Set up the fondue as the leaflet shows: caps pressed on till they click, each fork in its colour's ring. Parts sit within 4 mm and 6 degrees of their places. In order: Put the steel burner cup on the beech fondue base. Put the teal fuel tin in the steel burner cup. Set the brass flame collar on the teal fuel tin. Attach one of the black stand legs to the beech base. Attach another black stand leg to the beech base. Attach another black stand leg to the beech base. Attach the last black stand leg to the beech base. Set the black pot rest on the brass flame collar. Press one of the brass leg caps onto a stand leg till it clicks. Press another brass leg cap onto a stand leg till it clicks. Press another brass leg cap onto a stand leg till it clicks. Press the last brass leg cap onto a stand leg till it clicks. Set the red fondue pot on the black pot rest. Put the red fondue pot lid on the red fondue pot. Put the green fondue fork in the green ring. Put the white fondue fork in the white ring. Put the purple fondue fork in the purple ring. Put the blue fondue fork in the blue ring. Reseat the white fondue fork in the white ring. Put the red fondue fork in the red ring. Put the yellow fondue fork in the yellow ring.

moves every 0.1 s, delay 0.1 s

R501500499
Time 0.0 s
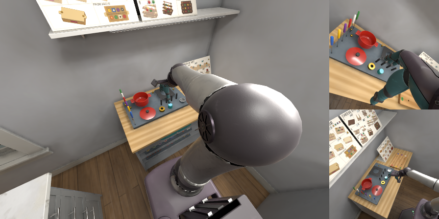C549 R500613376500600500460500592096t515488623i521606624m504606625r487607622l472604602e523530270

hold
Ri501500500r500489501l500498501
R501499500i502500500m501500500r500458494l502476507
Rm502500500r502436467l506446496
Rm502500500r503448447l507438468
Ri501500500r502475456l504461454
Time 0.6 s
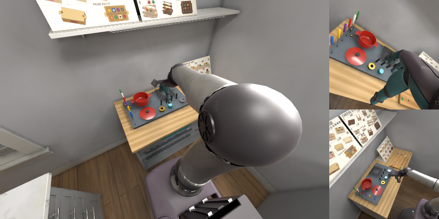C549 R500612376500600500460500592096t515488623i523605624m505606625r488564614l474578609e523530270

Rl502488462
Rl500500484
Rr500501495l501500495
B502497501
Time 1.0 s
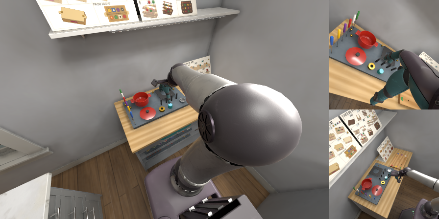C549 R500612376500600500460500592096t515488623i524605624m506606625r490539571l479539562e523530270

B508489504
Rl500501499 B515477508
B522466511
B528457514
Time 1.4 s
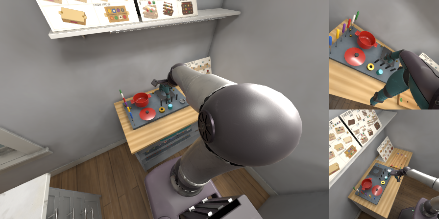C549 R500612376500600500460500592096t515488623i524605624m506606625r490540567l479539560e524530271

B533452516
B535449518
B535449518
B533451517
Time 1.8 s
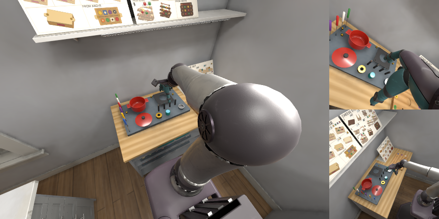C549 R500612376500600500461500592096t515488623i524605624m506606625r490540566l479539560e525530273

B529456515
B524463513
B518472510
B511483506
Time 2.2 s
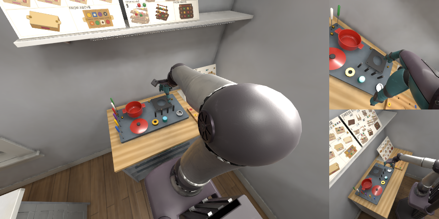C549 R499613376500600500460500592096t515488623i524605624m506606625r490540566l479539560e523530269

hold
hold
hold
hold
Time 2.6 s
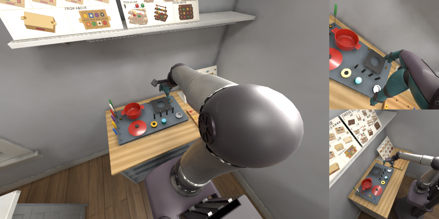C549 R499613375500600500460500592096t515488623i524605624m506606625r490540566l479539560e523530268

hold
hold
hold
hold
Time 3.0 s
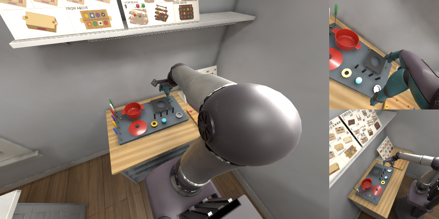C549 R500613376500600500460500592096t515488623i524605624m506606625r490540566l479539560e523530270

R509516507500504500500t500505501i500492501m500495500
R518532514500508500500
R527549522500511500500i500493501m500495500
R531557525500513500500t500505500i500498500m500495500
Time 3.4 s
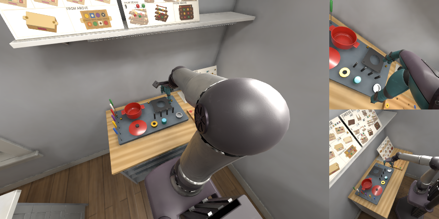C549 R502618379500600500465500594093t515492624i524598625m506602625r490540566l479539560e523530273

R533561527500514500500t500504501m500499500
R534562527500515500500t500513502i500494500m500495500r500500498l500500499
R534563527501515500500t500505501i500499500m500498500r500500499l501500500
R534563526501515500500t500510501i500496501m500494500r500500498l500500498
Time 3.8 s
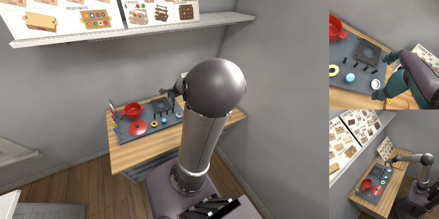C549 R512637387500600499479501598080t515501625i524594626m506598625r490540565l478539559e520531289

R533564525501514500500t500495499i500504500m501500500r500500501l500500501
R532565524500514500500m500501500
R530566523500513500500i500503499m500502500
R528566522501512500500
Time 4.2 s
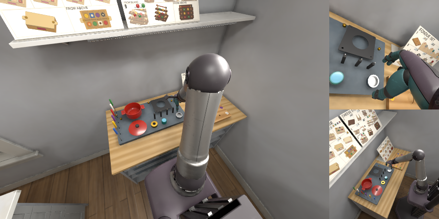C549 R523658396500600499495501600083t515499625i524596626m506597625r490540566l478539560e525538309

R524567519501511500500
R520565516501509500500
R514559512501507500500
R508550507
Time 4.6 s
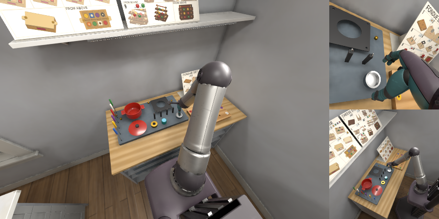C549 R530680402500600499506501600084t515497625i524597625m506597625r490540566l478539560e538551327

R504533504
R502517501501501500500
hold
hold
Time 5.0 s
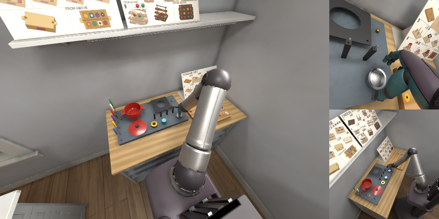C549 R532690403500600500509500600084t515497625i524597625m506597625r490540566l478539560e546561335

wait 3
R500499498
hold
R500499498
hold
hold
R499506498t500504500i500494500m500495500
R499512497
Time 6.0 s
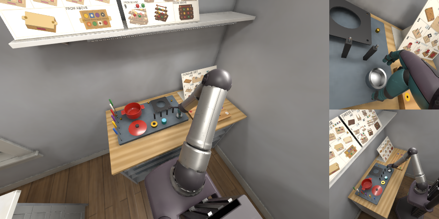C549 R532690403500600500509500600084t515497625i524597625m506597625r490540566l478539560e547561335

R499517497i500494500m500495500
R500517498t500503500i500494500m500495500
R500512498t500503500i500494500m500495500
Rt500503500i500494500m500495500
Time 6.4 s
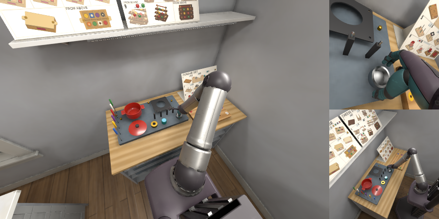C549 R532695403500600500509500600073t515502625i524589625m506591625r490540566l478539560e549565337

Rt500503500i500494500m500495500
Rt500503500i500494500m500495500
Rt500503500i500495500m500495500
Rt500503500i500495500m500495500
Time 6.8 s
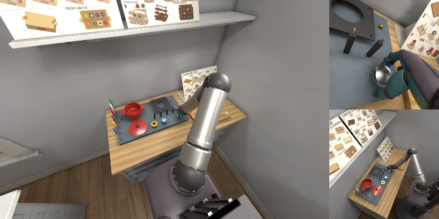C549 R532696403500600500509500600063t515505625i524582625m506584625r490540566l478539560e550567338

Rt500503500i500501500m500495500
Rt500504500m500495500
Rt500504500m500495500
Rt500499500m500495500
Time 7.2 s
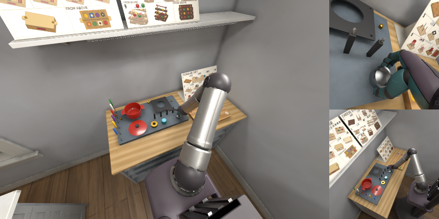C549 R532697403500600500509500600056t515508625i524580625m506578625r490540566l478539560e550567338

Rt500503500i500497500m500498499l501500499
Rt500511500i500494500m500496499r500500497l501500498
Rt501519498i499491499m500494498l501500497
Rm500492498r500500497
R501498500t501518498i499491499m500490498r500500497l501500497
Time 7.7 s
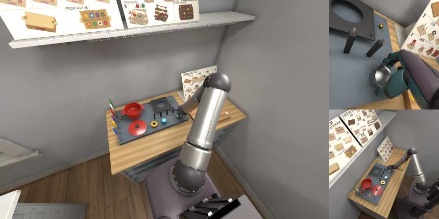C549 R532697403500600500509500600052t515511625i524578625m506577625r490540564l479539558e550567338

R505490500500501500500m500489498r500500497
R512482501500502500500t500517498r500500497l500500498
R527477504500505500500r500500497l500500498
R543477506500507500500
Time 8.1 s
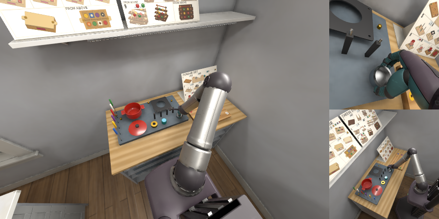C549 R533694403500600500510500599051t516511625i524577625m506577626r490540561l479539555e550565337

R559480509500510500500t500518498m500490497r500501497l500501498
R566484511500511500500
R570488511500512500500
R571492511500512500500r500501499l500501498
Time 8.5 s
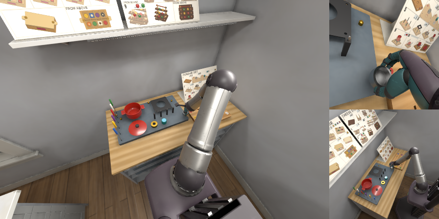C549 R549688406500600500519500598051t515511625i524577625m506576625r490540558l478540553e550561333

R571494511500513500500
R572496511500513499500
R572497511500512499500r499501499
R571499511500512499500
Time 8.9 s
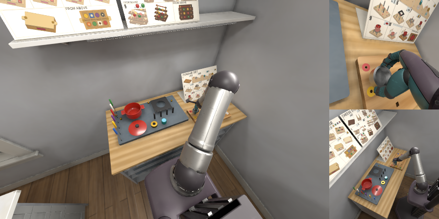C549 R571686410500600499533501595051t515511625i524577625m506576625r490541557l478541551e553562333

R569503510501512499500
R563508510501511500500
R551514507501509500500
R536519505500506500500
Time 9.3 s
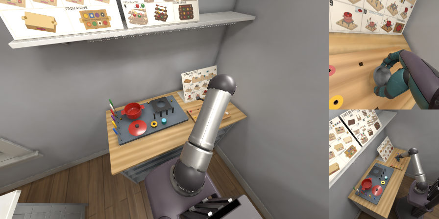C549 R593687413500600500545500589051t515511625i524577625m506576625r490542556l478541551e555569338

R520515502500504499500
R509509500
hold
hold
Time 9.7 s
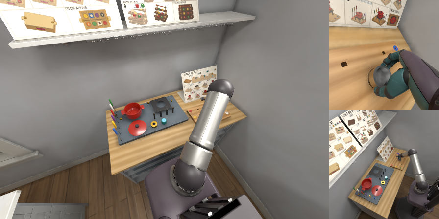C549 R602693415500600499550501587051t515511625i524577625m506576625r490542556l478541551e557576341

hold
hold
R500500500
R500502500
R501504501
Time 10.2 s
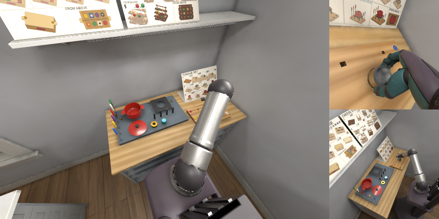C549 R603693415500600500550500587051t515511625i524577625m506576625r490542556l478541551e558576341

R501505501
R500505500
R500505499
R499504499
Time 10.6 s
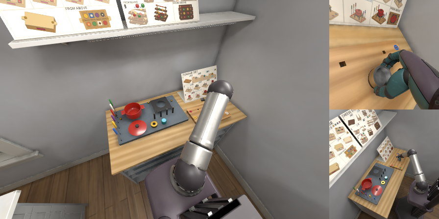C549 R603695416500600500550500587051t515511625i524577625m506576625r490542556l478541551e558578342

R500504499
R499504499
R500504498
R499503498
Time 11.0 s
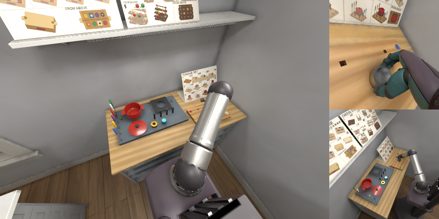C549 R603697416500600500550500587051t515511625i524577625m506576625r490542556l478541551e559579342

R500502498
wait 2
R499501499t500511499i500495500m500494499r500501500
R499500499t500502500i500499500m500499500r500501500
R499493499t500498500i500502500m500502500r500499500
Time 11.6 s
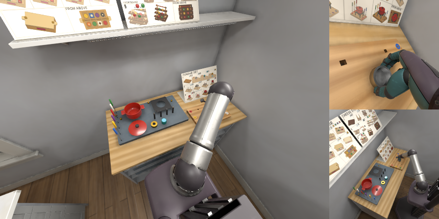C549 R603698416500600500550500587051t515510625i524577625m506576625r490542556l478541551e560580342

R498484498500499501500t500497500i500504500m500504500r500499500e493490498
R492476496500498501500t500493500i500510500m500511500r500499501l500499501e490481494
R483472494501496500500t500489500i500513500m500514500r500499504l501498503e489475490
R467474489501494500500t500494500i500510500m500511500l501498505e492470484
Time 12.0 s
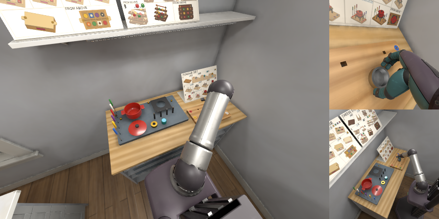C549 R602693415500600500549500587064t515505625i524584626m506584626r490541557l478541551e558577341

R452478486500491500500t500499500m500505500r500499506e495467479
R440482482500488500500r500500505
R434485480500487500500r500500504l500501503
R432488480500486500500
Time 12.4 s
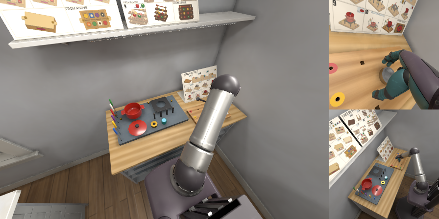C549 R588687411500600500540500592075t515501625i524591626m506592626r490540563l479539556e557567335

R431490480500486500500r500500502l500500503e499479481
R431492480500486500500
R431493479500486501500
R431494479500486501500
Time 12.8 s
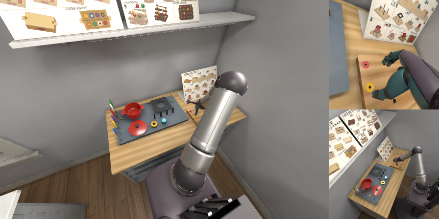C549 R566684405500600500526500597075t515502625i524591626m506592626r490540566l478539559e556560329

R431495479500486501500
R430495479500486500500
R430496479500486500500
R430497479500487500500e484493500
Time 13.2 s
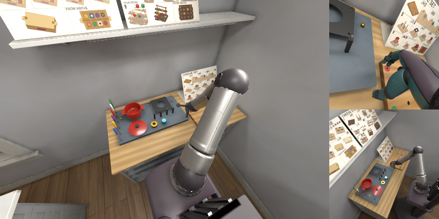C549 R544682399500600500511500599075t515502625i524591626m506592626r490540566l478539559e554556326

R431498479500487500500
R431499478500486501500
R431501479500486501500
R433503479500486501500
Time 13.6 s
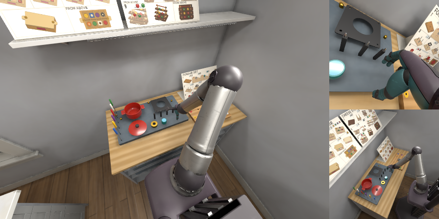C549 R522682393500600500496500600075t515502625i524591626m506592626r490540566l478539559e549554327

R437506481500487500500
R447511483500489500500
R459515487500492500500e490514519
R475513491
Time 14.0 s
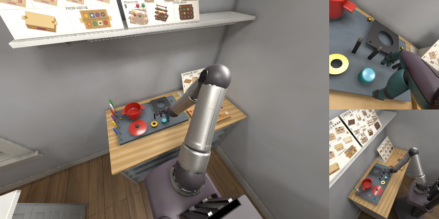C549 R503684387500600500482500598075t515502625i524591626m506592626r490540566l478539559e542555330

hold
hold
hold
R500500499
